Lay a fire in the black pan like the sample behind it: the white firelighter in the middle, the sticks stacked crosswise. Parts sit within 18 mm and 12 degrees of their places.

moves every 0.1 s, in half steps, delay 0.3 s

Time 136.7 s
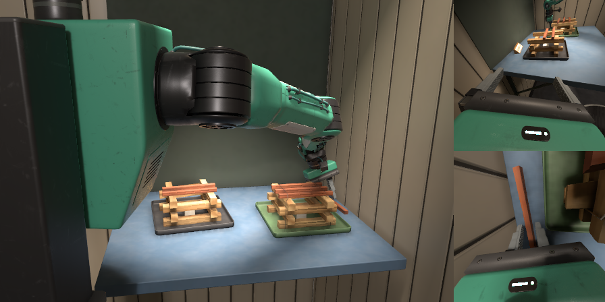C514 R591621558534594494408532478026e557534476 L383596508583524550543531415110e294572398

R499502498500500500500
hold
R497492497
R490476494
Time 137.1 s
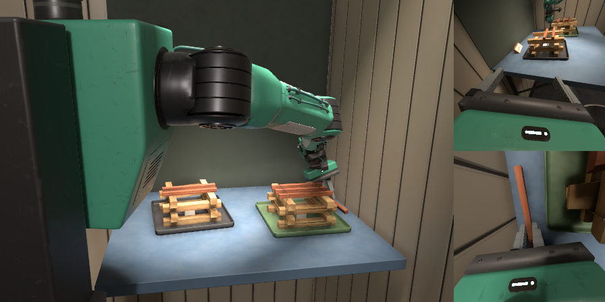C514 R591621558535594494408533478012e558534476 L383596508583524550543531415110e294572398

R484454494
R477434492
R473428491
R473436491
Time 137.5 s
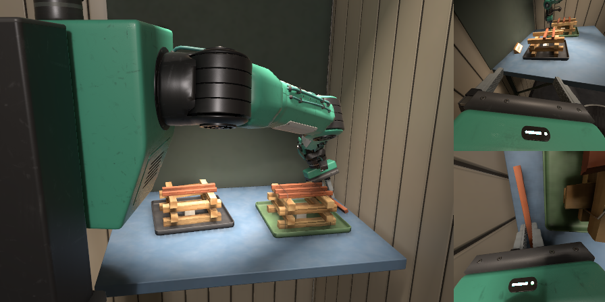C514 R591619558535594494408532478012e559533475 L383596508583524550543531415110e294572398

R479458493
R489480497
hold
hold
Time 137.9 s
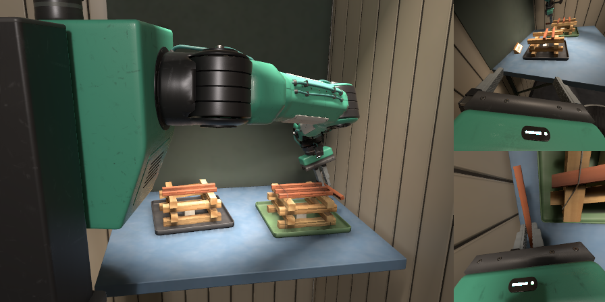C514 R586606556535594494408533478012e566525471 L383596508583524550543531415110e294572398

hold
R488476495
R473452493
R454430490
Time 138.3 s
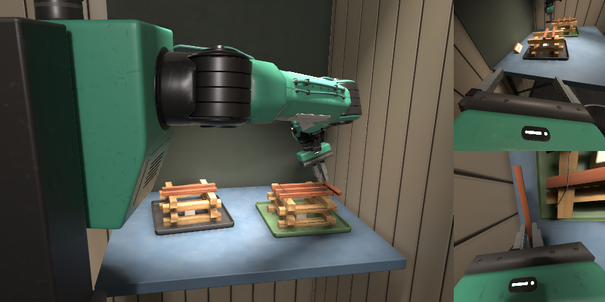C514 R584604556534594494408532478012e567523471 L383596508583524550543531415110e294572398

R440422485
R427418485499504502500e506454498
R421422484501512504500e502460499
R417428484502524508500
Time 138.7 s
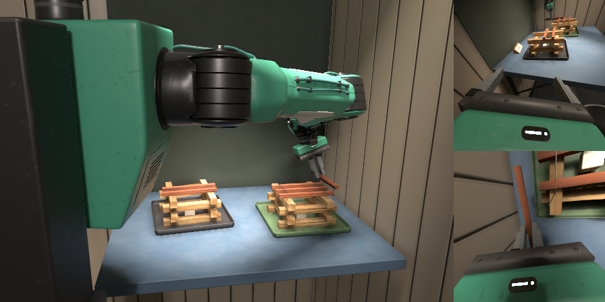C514 R579596555535594494408533478012e569519469 L383596508583524550543531415110e294572398

R414436482505532509500
R408442484505536511500
R406448482505538511500
R404452483505538511500
